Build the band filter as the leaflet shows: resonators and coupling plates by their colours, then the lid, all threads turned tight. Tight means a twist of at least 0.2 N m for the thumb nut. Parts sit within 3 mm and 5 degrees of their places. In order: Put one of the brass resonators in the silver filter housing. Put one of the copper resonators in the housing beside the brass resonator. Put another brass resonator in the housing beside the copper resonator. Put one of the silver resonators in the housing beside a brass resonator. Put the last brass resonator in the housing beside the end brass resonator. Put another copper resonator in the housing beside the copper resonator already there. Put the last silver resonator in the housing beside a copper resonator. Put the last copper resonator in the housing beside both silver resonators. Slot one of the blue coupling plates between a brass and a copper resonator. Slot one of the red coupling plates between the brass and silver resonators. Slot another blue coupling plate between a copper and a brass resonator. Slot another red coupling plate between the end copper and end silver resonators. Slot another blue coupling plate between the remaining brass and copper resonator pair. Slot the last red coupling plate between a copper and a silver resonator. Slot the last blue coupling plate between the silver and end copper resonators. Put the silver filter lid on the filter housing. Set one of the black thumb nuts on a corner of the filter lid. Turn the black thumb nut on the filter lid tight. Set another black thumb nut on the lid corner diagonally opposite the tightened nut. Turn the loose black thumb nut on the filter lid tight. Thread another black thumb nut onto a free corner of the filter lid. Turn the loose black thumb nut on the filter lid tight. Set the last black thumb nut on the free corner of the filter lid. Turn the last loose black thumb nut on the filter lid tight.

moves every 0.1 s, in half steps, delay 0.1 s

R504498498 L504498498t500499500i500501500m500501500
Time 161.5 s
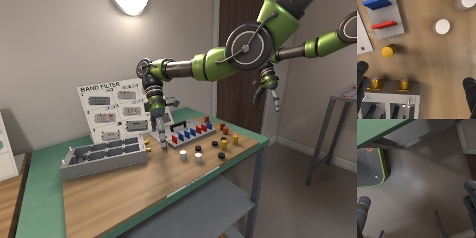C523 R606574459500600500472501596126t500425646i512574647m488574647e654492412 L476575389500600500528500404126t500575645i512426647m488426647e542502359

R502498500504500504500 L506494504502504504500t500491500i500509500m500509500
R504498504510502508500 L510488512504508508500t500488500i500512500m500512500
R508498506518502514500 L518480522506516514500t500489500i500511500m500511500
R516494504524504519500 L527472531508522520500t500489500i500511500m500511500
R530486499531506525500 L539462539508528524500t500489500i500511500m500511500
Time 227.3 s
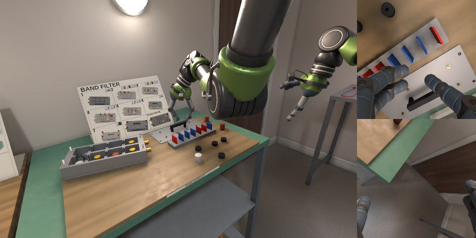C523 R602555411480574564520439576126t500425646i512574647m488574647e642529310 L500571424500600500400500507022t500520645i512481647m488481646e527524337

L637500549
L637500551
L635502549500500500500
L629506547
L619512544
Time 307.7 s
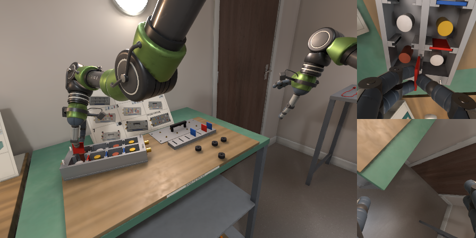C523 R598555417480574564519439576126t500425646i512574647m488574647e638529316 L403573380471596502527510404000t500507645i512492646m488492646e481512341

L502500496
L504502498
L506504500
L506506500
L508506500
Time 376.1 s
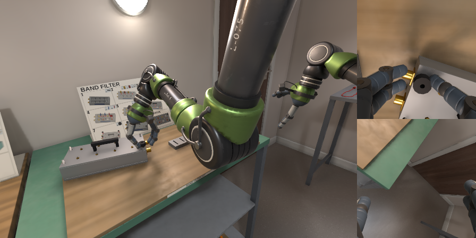C523 R598565416480574565520438576126t500425646i512574647m488574647e638539316 L462579386500600499415500448030t500526646i512479646m488478646e515541323

L495500430
L540496419t500499500
L571498447i500507499
L554498505i500508499
L507500564i500503500m500505499
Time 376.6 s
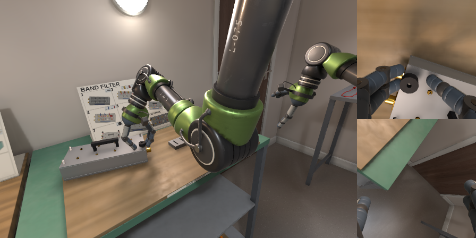C523 R598565417480574564520439576126t500425646i512574647m488574647e638539315 L459579382500600500415500448030t500522645i512476647m488474647e517542318

L462500577i500501500m500502500
L433500545i500499500
L452500489t500495499
L495500428
L540496417
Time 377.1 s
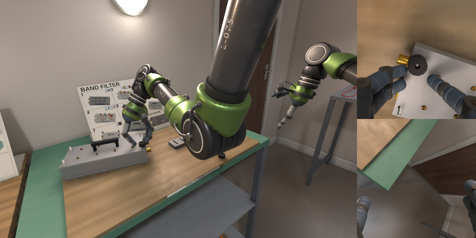C523 R598565417480574564519439577126t500425646i512574647m488574647e638539316 L456579391500600499415500448028t500523646i512479647m488479647e513540326

L569498447i500506499
L554498505i500507499
L507500564i500502500m500505499
L462500577m500502499
L433500545
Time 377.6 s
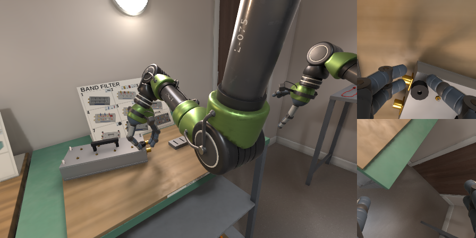C523 R599565416480574565520438576126t500425646i512574647m488574647e638539316 L463579383500600500414500448027t500522645i512478647m488478647e517542320

L452500489
L497500428m500499500
L542496417
L569498447
L552498505i500507498
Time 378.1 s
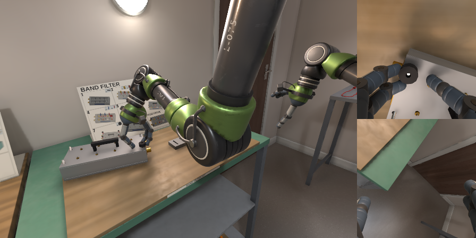C523 R598566418480574564520439577126t500425646i512574647m488574647e638539316 L455579386501600500414500448030t500522645i512471648m488479646e515541321

L507500566i500502499m500505499
L462502577m500502500
L433500545
L452500489
L497498428
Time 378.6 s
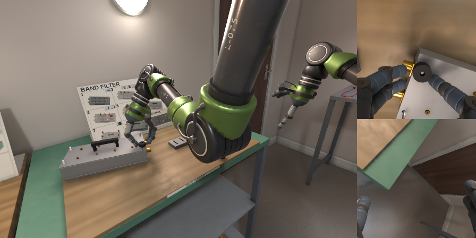C523 R598565417480574564519439576126t500425646i512574647m488574647e638539316 L457579391500600500414500448028t500524646i512479646m488479647e513540326

L528496423
L533498465i500506499
L518498508i500508499
L506500522i500503500m500507498
Li500501500m500506498
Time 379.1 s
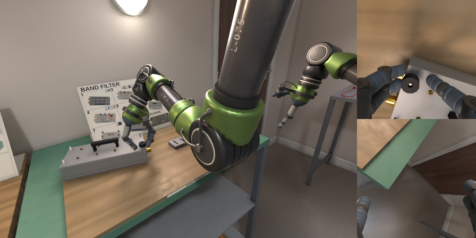C523 R599565416480574565520439576126t500425646i512574647m488574647e638539316 L459579384500600500414500448029t500522645i512478647m488475648e516542320

L500500508i500499500m500502499
hold
R502498496 Lm500499501
hold
hold
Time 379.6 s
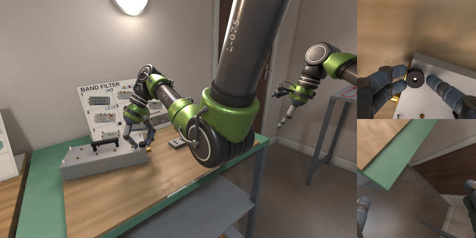C523 R598565417480574564519439577126t500425646i512574647m488574647e638539316 L458579386500600500414500448026t500522645i512479647m488479646e515541322

hold
L526500487
L542500483
L522498516
L483498554
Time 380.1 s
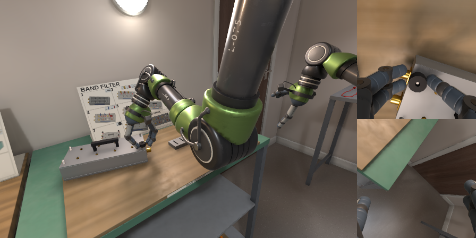C523 R598565417480574564519439577126t500425646i512574647m488574647e638539316 L461579385500600500414500448027t500523646i512478647m488479647e517542320

L447498549
L436498517
L471500457t500495499
L516498418t500499500
L557498433
